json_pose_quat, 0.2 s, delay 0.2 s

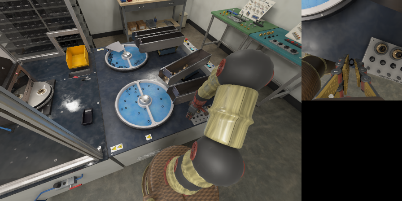R 352 -269 73, 0 1 -100, 37 -93 -1, 13. Base. Camera 44 164 902, 55 -19 -81, -33 -94 0
{"arm": {"position": [0.352, -0.269, 0.073], "rotation": [0.006, -0.982, -0.187, -0.001], "gripper": 0.013}, "base": [0.000, 0.000, 0.000]}

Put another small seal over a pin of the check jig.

{"arm": {"position": [0.340, -0.371, 0.060], "rotation": [0.002, -0.980, -0.198, 0.003], "gripper": 0.012}}
